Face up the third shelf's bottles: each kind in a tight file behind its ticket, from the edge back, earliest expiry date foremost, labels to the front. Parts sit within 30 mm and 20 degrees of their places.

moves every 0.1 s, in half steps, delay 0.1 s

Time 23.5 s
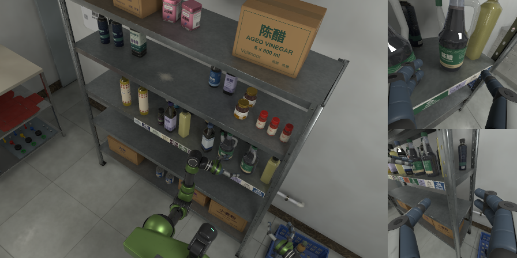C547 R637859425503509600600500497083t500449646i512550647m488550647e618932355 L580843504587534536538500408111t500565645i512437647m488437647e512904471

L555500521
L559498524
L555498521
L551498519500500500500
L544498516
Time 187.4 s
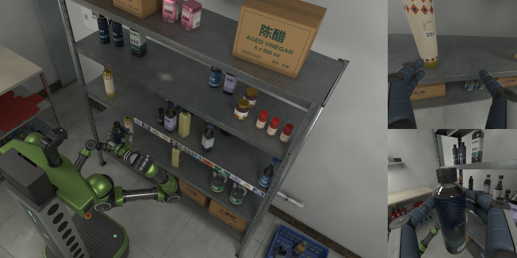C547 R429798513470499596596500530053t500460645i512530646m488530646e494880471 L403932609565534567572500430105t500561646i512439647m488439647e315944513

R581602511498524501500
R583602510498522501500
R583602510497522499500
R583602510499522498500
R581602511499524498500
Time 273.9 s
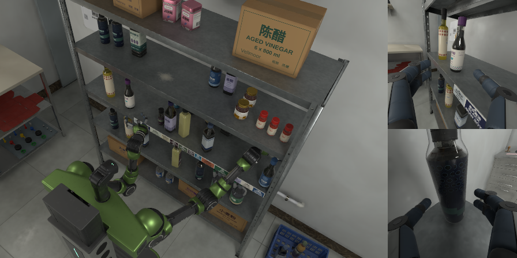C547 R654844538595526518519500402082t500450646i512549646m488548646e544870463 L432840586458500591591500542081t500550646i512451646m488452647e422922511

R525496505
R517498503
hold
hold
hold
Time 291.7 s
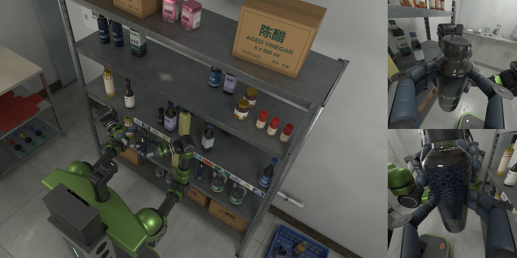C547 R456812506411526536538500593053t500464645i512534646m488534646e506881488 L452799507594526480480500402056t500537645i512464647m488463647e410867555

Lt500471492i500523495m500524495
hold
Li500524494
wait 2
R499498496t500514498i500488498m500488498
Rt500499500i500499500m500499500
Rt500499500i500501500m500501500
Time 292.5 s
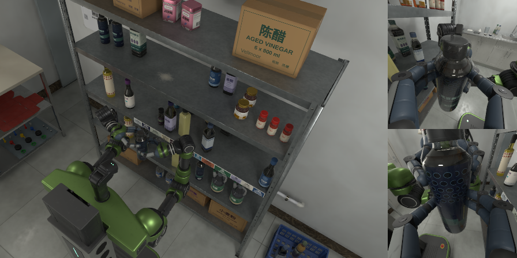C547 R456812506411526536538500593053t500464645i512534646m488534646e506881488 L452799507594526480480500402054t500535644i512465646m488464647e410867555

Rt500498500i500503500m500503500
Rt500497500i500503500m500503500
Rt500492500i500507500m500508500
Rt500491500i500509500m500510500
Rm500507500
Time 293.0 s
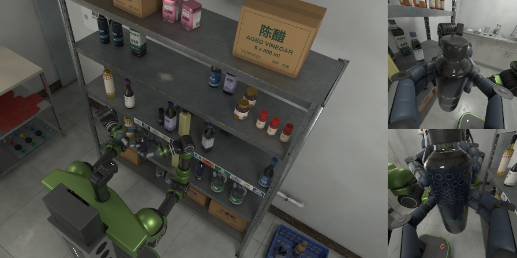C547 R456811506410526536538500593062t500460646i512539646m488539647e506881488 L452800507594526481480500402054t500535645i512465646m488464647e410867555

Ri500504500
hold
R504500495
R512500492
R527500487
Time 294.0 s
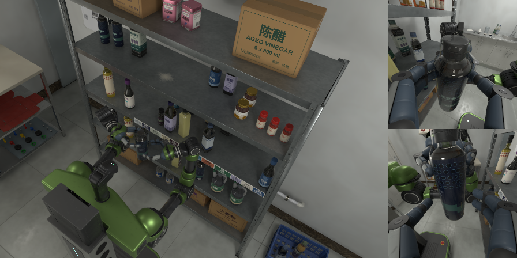C547 R465812502411526537538500592076t500453646i512546646m488546647e514881484 L452799507594526480480500402054t500535645i512465646m488464647e410867555

R578540477502528503500 L479510541500486500500
R579552481502536503500 L466516568500476500500
R578558484503542505500 L454524593500468500500
R577560485503544505500 L447528608500464500500
R575560486503546505500 L444530614500462500500
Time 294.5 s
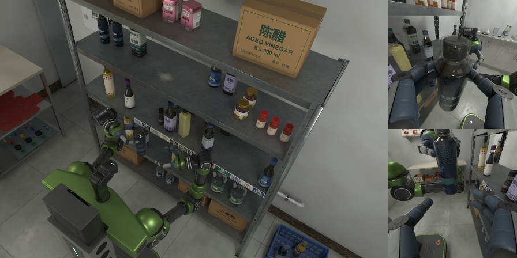C547 R482820498420523555557500582076t500453646i512546646m488546647e527892470 L448802517596526492491500400054t500535645i512465646m488464647e399871558

R578560487503546505500 L445530616500460500500
R578562487505546504500 L445530616500460500500
R578562487505544504500 L446530618500458500500
R578562487505544504500 L445530616500460500500
R578560487505544504500 L445530616503460501500
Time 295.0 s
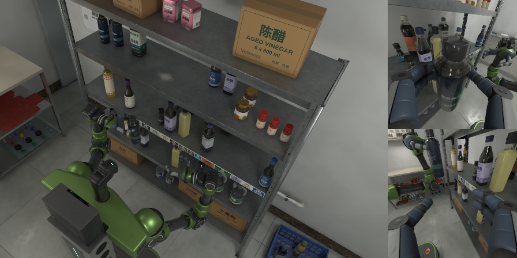C547 R499833496442518580581500559076t500453646i512546646m488546647e531907451 L436809543595526519520500402054t500535645i512465646m488464647e379880557

R576560488507544503500 L445530616501460502500
R575560486506544501500 L446530618501460502500
R576562488506546501500 L448530617500460500500
R576562488506546501500 L448530617500460500500
R574560489506544501500 L447530615500458500500
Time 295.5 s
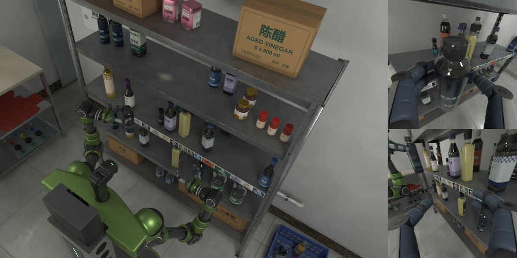C547 R517846494471513595596500530076t500453646i512546646m488546647e527921434 L425817570585526546547500412054t500535645i512465646m488464647e369887554

R572556488506542501500 L447530615500458500500
R560548489504536499500 L449528614502460499500
R547538490504528499500 L451526610502462499500
R529524493502518499500 L458522595503466501500
L469516572501474502500
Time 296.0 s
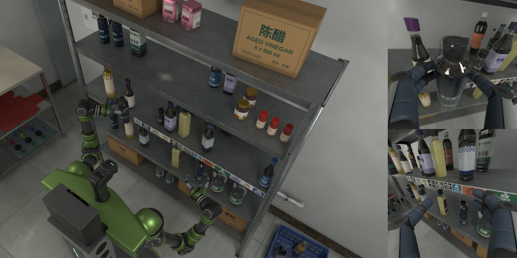C547 R532859493500509600600500500076t500453646i512546646m488546647e515932423 L412824598566526570573500431054t500535645i512465646m488464647e365894550

R505502497 L483508543501484502500
L492500517500492500500
hold
hold
hold
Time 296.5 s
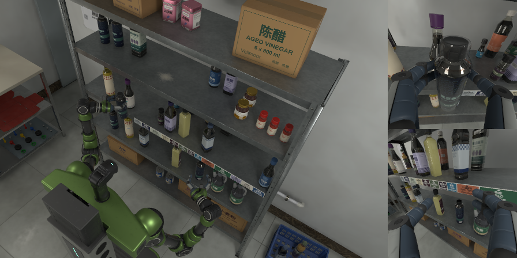C547 R534859493503509600600500497076t500453646i512546646m488546647e515932423 L409827606559526576579500439054t500535645i512465646m488464647e365894550

hold
hold
hold
L501492497
hold
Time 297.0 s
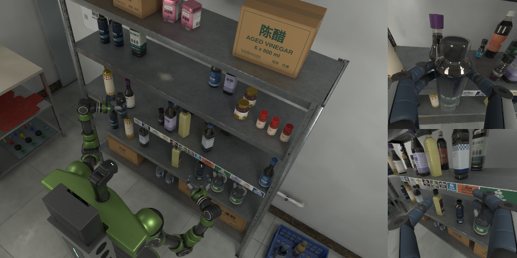C547 R533859493503509600600500497076t500453646i512546646m488546647e515932423 L409827606559526576579500439054t500535645i512465646m488464647e365894550

hold
L499494496
hold
hold
L509496499
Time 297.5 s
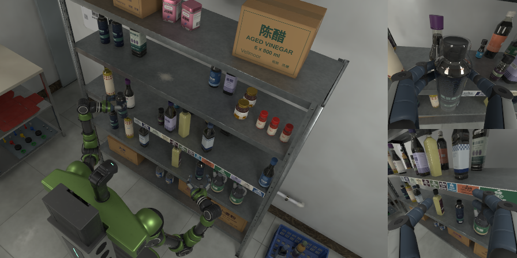C547 R533859493503509600600500497076t500453646i512546646m488546647e515932423 L409826606559526576579500439054t500535645i512465646m488464647e365894550

L520496501
L542496508
L557496513
L572496517
L577496518
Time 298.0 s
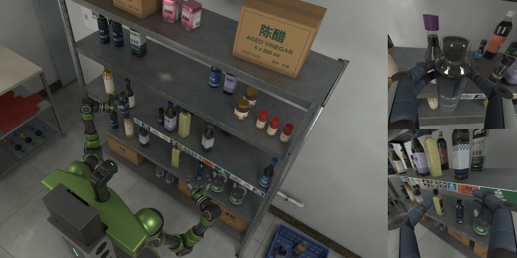C547 R533859493503509600600500497076t500453646i512546646m488546647e515932423 L414826608559526576579500439054t500535645i512465646m488464647e370894551

L580494519
L580494519
L581494520
L581496520502498499500t500473493m500524494
L581496520
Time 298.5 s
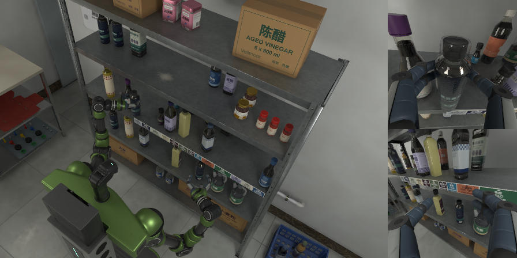C547 R534859493503509600600500497076t500453646i512546646m488546647e515932423 L431826613559526576579500439054t500535645i512465646m488464647e383892552

L580496519
L580496519
L578496520
L578496520
L578494520
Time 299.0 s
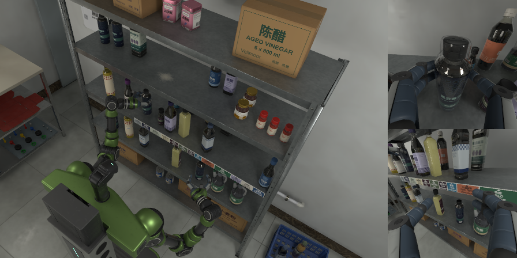C547 R534859493503509600600500497076t500453646i512546646m488546647e515932423 L450826618559526577579500439054t500536645i512465646m488464646e397890551

L577496521
L573496523
L563496530
L554496534
L543498539
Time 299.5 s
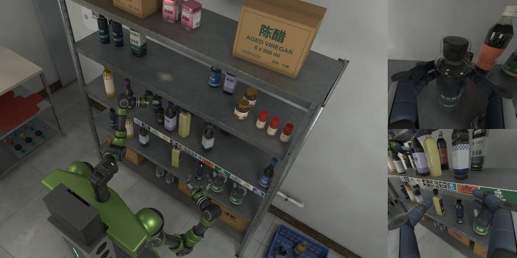C547 R534860493503509600600500497076t500453646i512546646m488546647e515932423 L465826623559526577579500439054t500536645i512465646m488464646e405886551

L534502537
L526510531
L518518524
L510518515
L506516508
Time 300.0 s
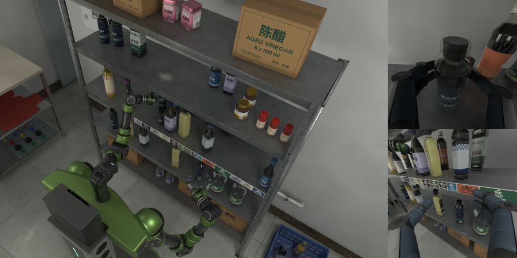C547 R534860493503509600600500497076t500453646i512546646m488546647e515932423 L473828631559526577579500439054t500536645i512465646m488464646e409883551

L501510502
hold
L498500497
Lt500479496i500518496m500518496
Lt500493499i500506499m500506499
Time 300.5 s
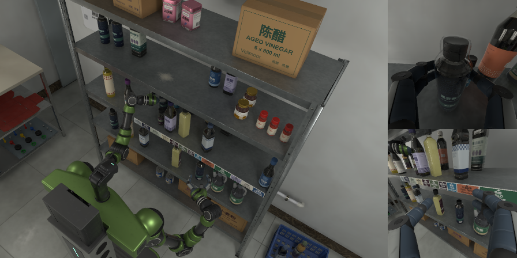C547 R534859493503509600600500497076t500453646i512546646m488546647e515932423 L474831633559526577579500439054t500536645i512465646m488464646e409884551

L499498498t500501500i500499500m500499500
Lt500502500i500498500m500498500
Lt500503500i500497500m500497500
Lt500503500i500496500m500496500
Lt500509500i500489500m500490500
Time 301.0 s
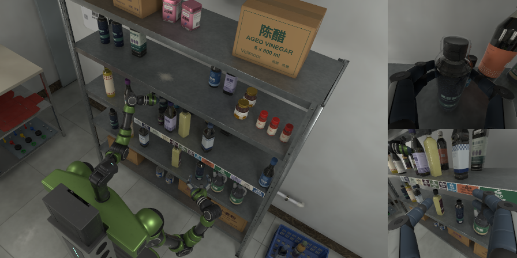C547 R534859493503509600600500497076t500453646i512546646m488546647e515932423 L474831633559526577579500439060t500539645i512463646m488462646e409884551

Li500490500
Li500493500m500494500
Li500498500m500498500
hold
hold
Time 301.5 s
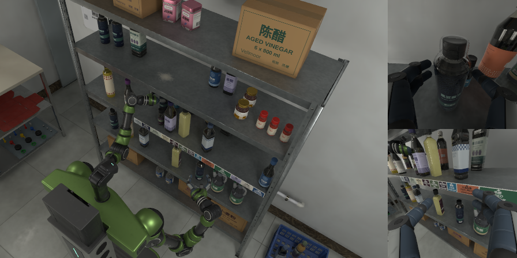C547 R534860493503509600600500497076t500453646i512546646m488546647e515932423 L474831633559526577579500439078t500547645i512453646m488453647e409884551

hold
hold
L497500499
L497502499
hold
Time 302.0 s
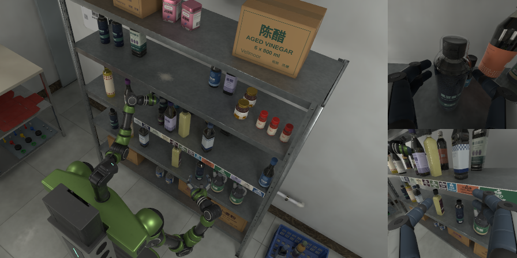C547 R534859492503509600600500497076t500453646i512546646m488546647e515932423 L474831633559526577579500439078t500547645i512453646m488453647e409884551

L497500499
hold
hold
R496496505500506500500t500499500i500501500m500501500 L493496490
R493494514500512500500 L485498481
R488488529497522499500 L473498467
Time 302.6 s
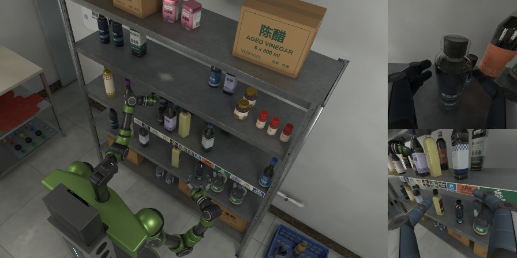C547 R534859493505509599600500495076t500453646i512546646m488546647e515932423 L473831632559526577579500439078t500547645i512453646m488453647e409885550

R486484543496530501500i500501500m500501500 L463498455
R485480560494538502500 L451496449
R487478571494542502500 L442496450
R489468577494544502500 L431498457
R489460577494544502500 L424498466
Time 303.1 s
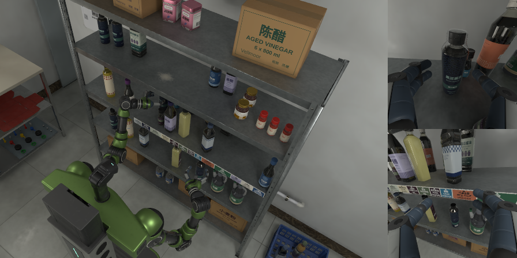C547 R532856505528513595596500472078t500452646i512547646m488547647e512931431 L464831623559525577580500439078t500547645i512453646m488453647e405890549

R484442573494544502500 L422498470
R480432567495546503500 L420498474
R475434556495546503500 L421498476
R470450549496546505500 L421498476t500501501
R463482539494546506500 L420498474
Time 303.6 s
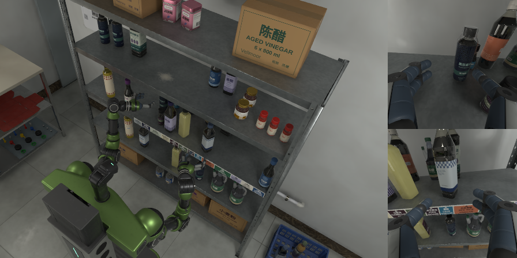C547 R529845519557518580582500442078t500452646i512547646m488547647e509921455 L448831618559525577579500439078t500547645i512453646m488453647e395894549

R460508534494546506500 L420498474
R460522534494546506500 L420498474
R466520535496544505500 L420496474
R482508541495538503500 L422498473
R498498544497532502500 L423498475
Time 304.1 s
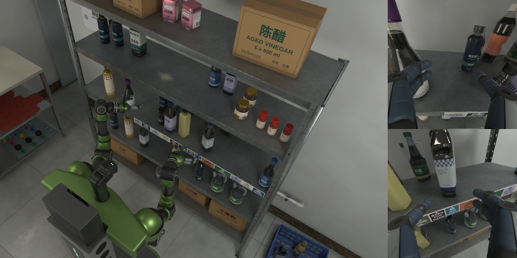C547 R522846527579524557559501419078t500452646i512547646m488547647e488918469 L430831613559525577579500439079t500549646i512453646m488453647e384897550

R513494542498522501500 L426498475
R519496533 L431498476
R517498518 L446496481
R509498506501502502500 L464496486
L480496492
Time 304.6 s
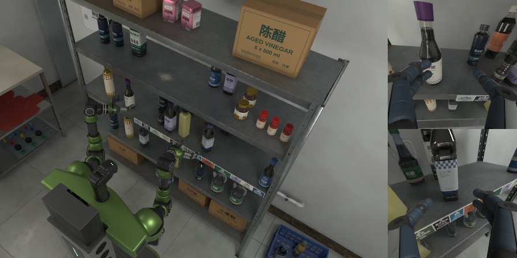C547 R524846535585525546548500412078t500452646i512547646m488547647e482915474 L416831608559525577579500439079t500549646i512453646m488453647e372898549

L489498495
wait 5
L502498496
hold
hold
R507498503 L502496496
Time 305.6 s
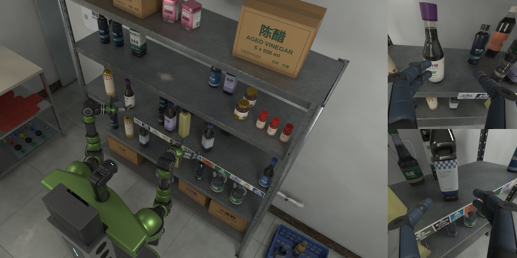C547 R524846535585526546548500412078t500452646i512547646m488547647e482915474 L414831608559526577579500439079t500549646i512453646m488453647e370898548

R516498509
R528498520
R541498528
R548498535
R551500536
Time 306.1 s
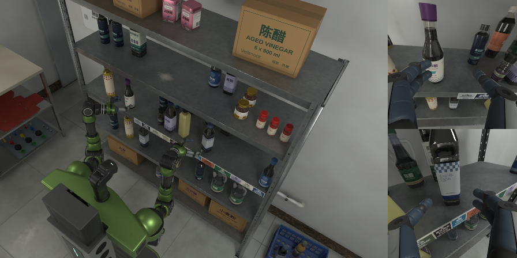C547 R529846539585526546547500412078t500452646i512547646m488547647e484914474 L414831608559526577579500439079t500549646i512453646m488453647e370898549

R548500533
R546498525
R542498520
R539498519
R536500517
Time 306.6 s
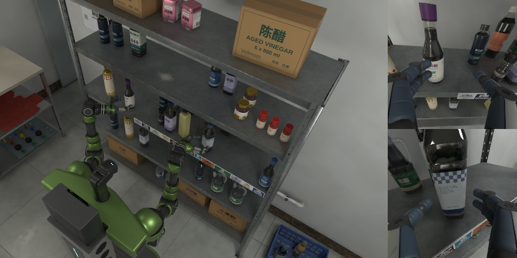C547 R539846545585526546547500412078t500452646i512547646m488547647e491912475 L414831608559526577579500439079t500549646i512453646m488453647e370898549

R533498514
R527498511
R519498507
hold
R504498499
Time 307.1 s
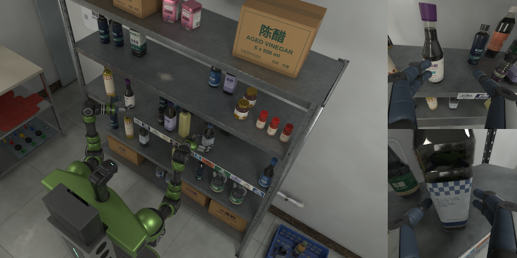C547 R545846549585526546548500412078t500452646i512547646m488547647e494910475 L414831608559526577579500439079t500549646i512453646m488453647e370898548

hold
Rt500504500i500496500m500496500
Rt500505500i500495500m500495500
Ri500495500m500495500
Rt500505500i500495500m500495500
Rt500505500i500495500m500495500
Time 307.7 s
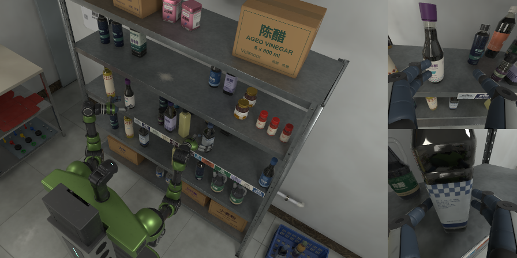C547 R545846549585526546548500412069t500456646i512542646m488542647e495910475 L414831608559526577579500439079t500549646i512453646m488453647e370898548

Rt500505500i500495500m500495500
Rt500505500i500495500m500495500
Rt500505500i500495500m500495500
Rt500505500i500495500m500495500
Rt500501500i500495500m500495500
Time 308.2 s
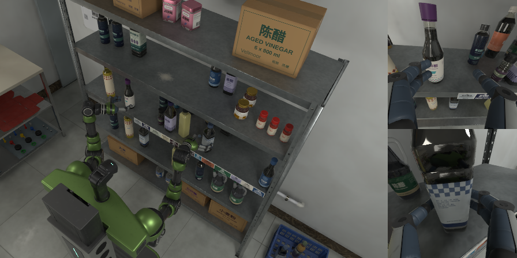C547 R545846549585526546548500412057t500463646i512536646m488536647e495910475 L414831608559526577579500439079t500549646i512453646m488453647e370898548

Rt500505499i500497500m500496500
Rt500516496i500489498m500489498
Rt500527492i500481496m500481496
Rt500529490i500478494m500478494
Rt500529491i500477494m500476494
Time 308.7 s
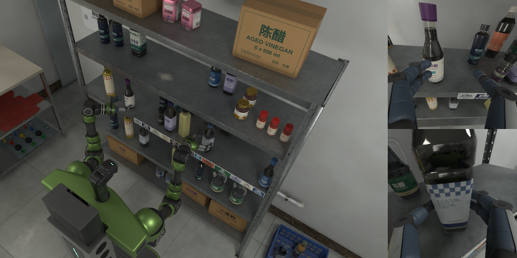C547 R545846549585526546548500412052t500465645i512534646m488534647e495910475 L414831608559526577579500439079t500549646i512453646m488453647e370898548

R499494496500500500500
R499488496
R499478496
R499470496
R499470496
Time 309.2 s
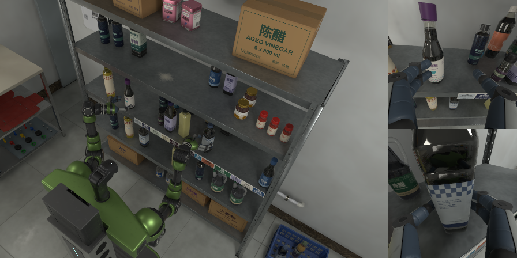C547 R545845549585526546548500412051t500466644i512534646m488534647e495909476 L414831608559526577579500439079t500549646i512453646m488453647e370898549

R499474496
R501482497
hold
hold
hold
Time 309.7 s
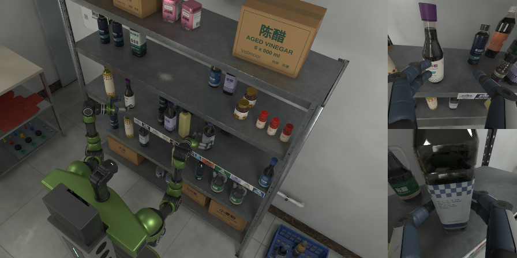C547 R545841549585526546548500412051t500466644i512534646m488534647e496906478 L414831608559526577579500439079t500549646i512453646m488453647e370898549

R492496491 L506498484501504497500t500501500i500499500m500499500
R480496485 L518498469502508496500
R462496475 L533498442504514495500
R444496467 L548496420507520496500
R427496455 L560496399507524496500
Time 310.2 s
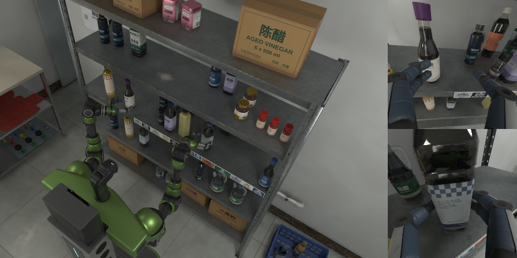C547 R542841547585526546548500412051t500466644i512534646m488534647e494907478 L417831604562524575577499436080t500549646i512452646m488452647e371900548

R412496448 L565496392507526493500
R402496443500498500500 L567496385507528493500
R397496444500496500500 L567498385506530491500
R406498450500488500500 L569498384507530493500
R422498459500478500500 L570498386506530491500
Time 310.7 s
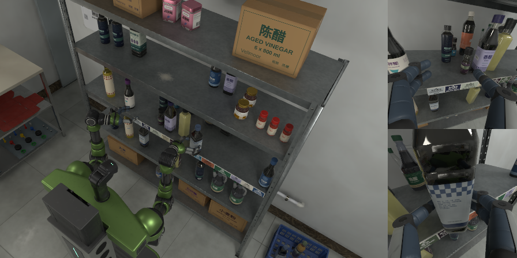C547 R522841536584526548549500413051t500466644i512534646m488534647e480911478 L432831579577516561562500422080t500549646i512452646m488452647e379906543

R442498471500468500500 L570496386506530491500
R459498482500460500500 L570496386506530491500
R466498489500456500500 L569496387506528491500
R469498490500452500500 L569498387503528491500
R467498491500452500500 L569498387503528491500
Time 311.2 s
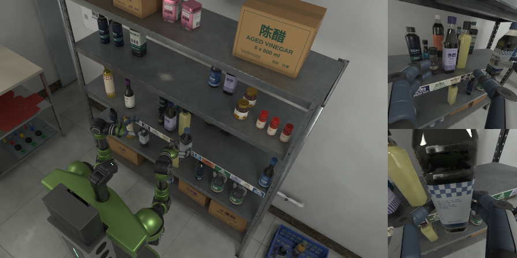C547 R511841532572525565567500426051t500466644i512534646m488534647e481912477 L446830557588509546546500411080t500549646i512452646m488452647e387910540

R469498490500452500500 L569498387503530491500
R467498491500452500500 L566498391503528491500
R469498490500452500500 L562498398503526491500
R467498491500452500500 L549498419503520493500
R467498491500452500500t500527492i500476494m500476493 L535498441501516494500
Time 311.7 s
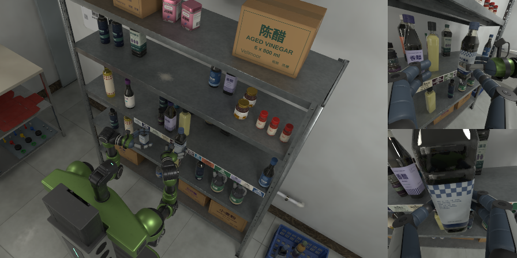C547 R503841531545525586588500453051t500466644i512534646m488534647e493913474 L460830534596502528528499404080t500549646i512452646m488452647e401914533

R468498492500452500500 L518496466
R468498492500452500500
R468498492500452500500
R468498492500452500500
R469498494500454500500
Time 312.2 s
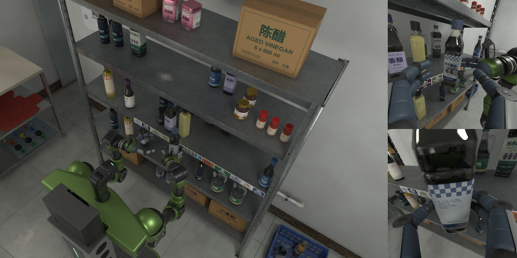C547 R495842530513526596599500486051t500466644i512534646m488534646e503913469 L465830526598500521521499402080t500549646i512452646m488452647e406915530

R472498495500458500500
R477496494500468500500
R484496494500478500500
R491496497500488500500
R495496496500492500500
